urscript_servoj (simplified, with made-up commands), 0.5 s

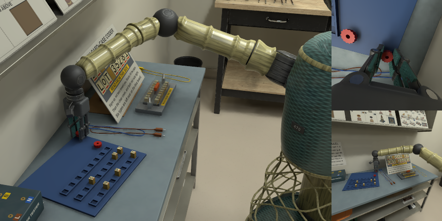R joints 116 47 53 74 112 79 -14, 878 -454 35, 0 1 -100, 55 -84 0, 26. Torso joints 448. Base. Camera 1295 830 939, -45 -72 -52, -85 53 1
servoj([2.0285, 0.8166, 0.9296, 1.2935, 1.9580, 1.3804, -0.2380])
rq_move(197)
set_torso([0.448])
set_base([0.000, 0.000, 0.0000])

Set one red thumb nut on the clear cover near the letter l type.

servoj([2.1561, 0.9005, 0.9204, 1.4717, 1.9400, 1.4374, -0.1644])
rq_move(255)
set_base([0.000, 0.000, -0.0003])
